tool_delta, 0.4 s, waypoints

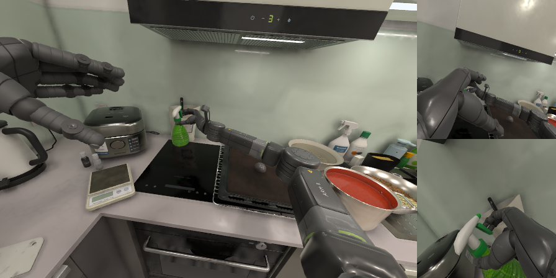R -121 239 665, -94 23 24, 17 -29 94, 60, tips 10 3 124, 24 78 125, 6 78 125, -10 41 62, -21 40 56. L -133 52 185, 83 40 39, 17 49 -85, 96, tips 15 12 123, 21 -106 124, 4 -106 125, -13 -107 122, -28 -104 102. Camera 452, 4 47 88, 100 -8 0

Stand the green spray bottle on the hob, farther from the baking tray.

R501500500500500500485t502510501i500497500m500496499r500500498l500500499 L500500500
